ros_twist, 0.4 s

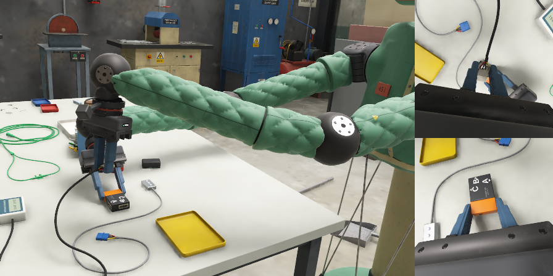R 1048 -26 20, -12 72 -68, 99 16 0, 44. L 1078 54 129, 10 7 -99, 55 -83 0, 21. Camera 1192 877 477, -38 -87 -31, -92 39 6

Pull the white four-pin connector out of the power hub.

right_twist: {linear: {x: 0.010, y: -0.003, z: 0.000}, angular: {x: 0.00, y: 0.00, z: 0.00}}
right_gripper: {position: 0.035}
left_twist: {linear: {x: -0.045, y: 0.041, z: 0.015}, angular: {x: -0.02, y: -0.01, z: 1.16}}
left_gripper: {position: 0.000}
